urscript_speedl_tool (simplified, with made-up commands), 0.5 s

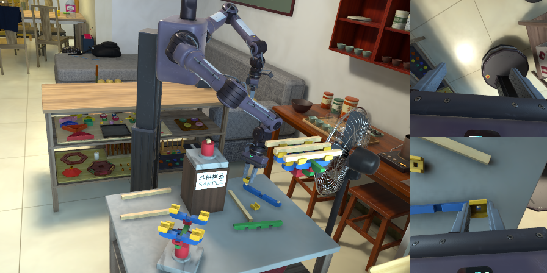R 271 799 1370, -18 97 -19, -72 0 70, 27. L 326 608 1950, 0 100 0, -14 0 -99, 110. Base. Camera 854, 4 41 91, 99 -10 0

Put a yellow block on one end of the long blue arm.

right: speedl(in_tool([-0.008, 0.002, 0.020, -0.02, 0.00, 0.00]), a=5)
right: rq_move(255)
left: speedl(in_tool([0.000, 0.000, 0.000, 0.00, 0.00, 0.00]), a=5)
left: rq_move(0)
set_base([0.000, 0.000, 0.000])
